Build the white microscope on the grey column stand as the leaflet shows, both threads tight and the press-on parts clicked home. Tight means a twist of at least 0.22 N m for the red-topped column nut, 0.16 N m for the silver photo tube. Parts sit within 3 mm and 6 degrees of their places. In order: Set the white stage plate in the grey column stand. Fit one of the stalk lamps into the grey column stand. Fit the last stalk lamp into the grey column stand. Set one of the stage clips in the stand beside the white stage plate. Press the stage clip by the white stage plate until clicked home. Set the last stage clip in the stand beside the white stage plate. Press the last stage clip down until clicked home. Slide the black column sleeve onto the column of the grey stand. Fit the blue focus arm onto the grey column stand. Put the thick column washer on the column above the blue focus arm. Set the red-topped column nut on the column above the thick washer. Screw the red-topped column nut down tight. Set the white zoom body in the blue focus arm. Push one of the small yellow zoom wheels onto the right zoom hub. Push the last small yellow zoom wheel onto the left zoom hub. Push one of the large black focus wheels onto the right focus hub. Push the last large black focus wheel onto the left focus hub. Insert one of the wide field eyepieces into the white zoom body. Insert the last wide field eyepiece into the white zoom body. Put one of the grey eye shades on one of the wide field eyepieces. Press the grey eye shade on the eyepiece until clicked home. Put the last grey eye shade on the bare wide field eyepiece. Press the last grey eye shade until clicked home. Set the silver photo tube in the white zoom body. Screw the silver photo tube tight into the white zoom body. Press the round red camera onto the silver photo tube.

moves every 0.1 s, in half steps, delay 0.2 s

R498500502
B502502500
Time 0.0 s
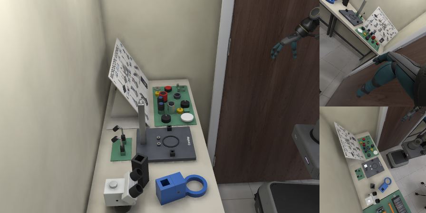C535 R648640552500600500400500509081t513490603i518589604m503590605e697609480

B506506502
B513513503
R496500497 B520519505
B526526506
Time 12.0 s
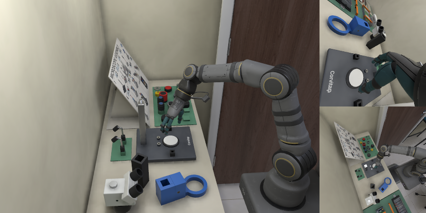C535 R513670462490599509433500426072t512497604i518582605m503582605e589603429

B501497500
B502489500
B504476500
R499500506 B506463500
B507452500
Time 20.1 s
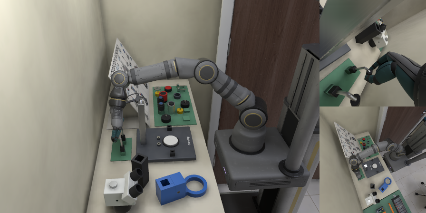C535 R459673451477597498505500400007t512525605i513552606m505537563e544621484

Rt502511496i502489495m500500497
Rt501514496i502487496
Ri502488496m500500497
Rm500500497
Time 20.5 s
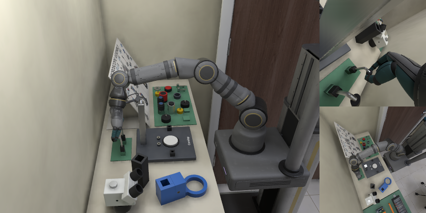C535 R459673451477597498505500400005t513526604i513550605m505537560e544621484

Rt502513496
Rm500500497
hold
hold
Rm500500498
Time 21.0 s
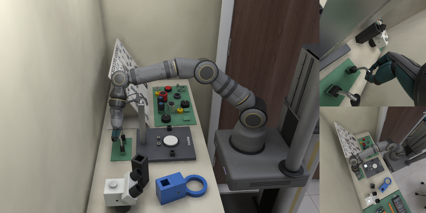C535 R459673451477597498505500400005t513526604i513550605m505537557e544621484

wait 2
R500470500m500500498
R502438500498506498500
R509394496495524495500
R522372492491546492500
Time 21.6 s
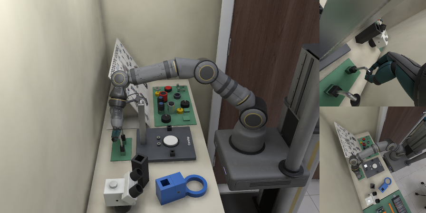C535 R459670451477597498505500400005t513526604i513550605m505537554e544621483

R541370485488568490500
R559390481484584487500
R574428475485594485500
R583466473487596485500
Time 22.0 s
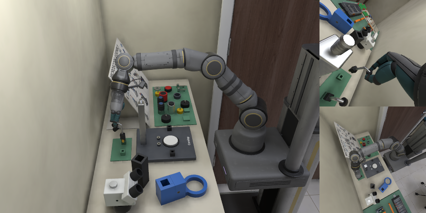C535 R464649449482598500475495403005t513526604i513550605m505537553e557609480

R587504470488594486500
R587530472490590486500
R583550473492582488500
R576564474496574489500
